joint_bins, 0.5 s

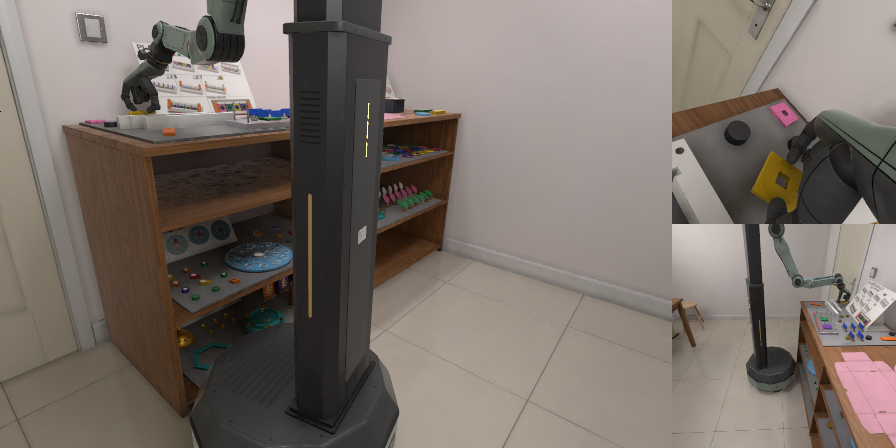R joints 21 20 81 17 -67 -28, 688 -156 931, 1 0 -100, 100 9 1, 31, tips 21 22 132, 21 91 133, 8 54 76, -14 52 68. Torso joints 785. Base. Camera -483 756 1045, 41 -84 -35, -89 -45 2

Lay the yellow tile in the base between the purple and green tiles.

148 88 212 129 83 134 35 128 128 128 128 128 128 128 128 128 128 128 128 128 128 128 128
